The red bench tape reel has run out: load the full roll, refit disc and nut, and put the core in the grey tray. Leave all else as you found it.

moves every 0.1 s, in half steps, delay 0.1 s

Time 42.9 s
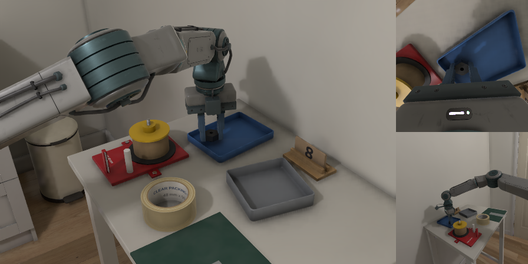C531 R505645477500600499599500512030e465563403

R500502500
hold
R500502500500500500514
hold
hold
hold
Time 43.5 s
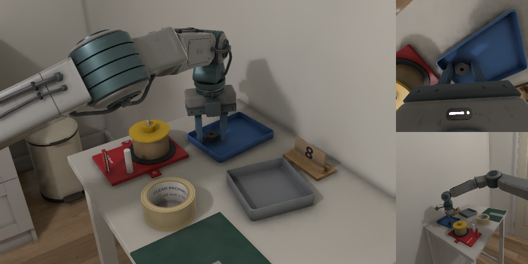C531 R505646477500600499599500512044e465564402

hold
hold
R500474500500500500506
R498448500502502500500
R488424498507508497500e489456475
R477418493511514496500e484442458
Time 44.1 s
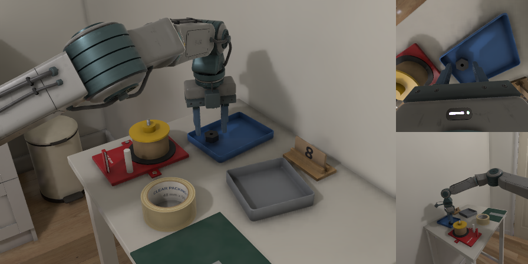C531 R503633477501600503600498508050e464558400

R464434489515522495500e480436447
R456460487520530494500e477438440
R454476487522532494500e473440442
R454480487522530494500e469442449
R453480489520530492500e464442456
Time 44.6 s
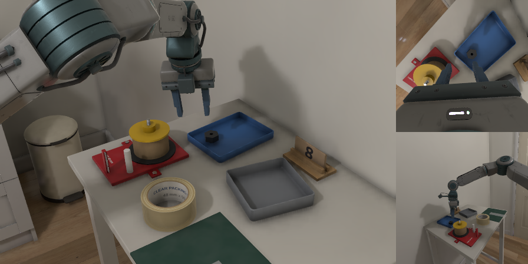C531 R493624474510598518598494483050e457541385

R454482487520532492500
R454482487522532494500
R454480485522530494500
R456480485522530494500
R456482485522532494500
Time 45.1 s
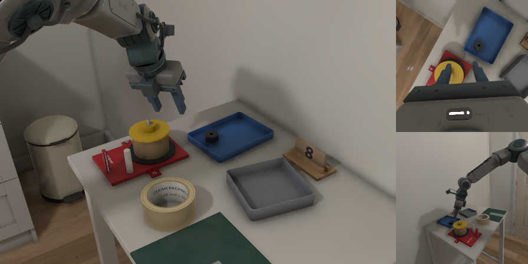C531 R480619470524592532588493453050e442523378

R456484485522532492500
R460490488520530492500
R469504494518526493500
R478518498515522495500e439472551
R486526499511518498500e469488543
